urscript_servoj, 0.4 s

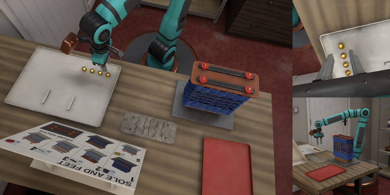R joints 42 -18 125 0 73 58, 359 -268 97, 0 1 -100, 98 -18 0, 36. Base. Camera 823 -96 826, -41 2 -91, -6 100 5
servoj([0.7348, -0.3067, 2.1777, 0.0049, 1.2771, 1.0183])
rq_move(172)
set_base([0.000, 0.000, 0.0000])

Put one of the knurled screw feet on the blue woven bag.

servoj([0.7437, -0.2822, 2.2525, -0.0006, 1.1730, 1.0115])
set_base([0.000, 0.000, 0.0001])
